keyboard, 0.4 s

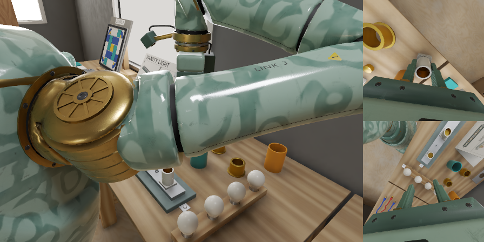R 21 208 445, 0 100 1, 6 -1 100, 48. L -472 463 954, 0 100 0, -92 0 39, 35. Base. Camera 1298, 1 48 88, 100 -2 0

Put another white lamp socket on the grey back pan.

L> r5 x12
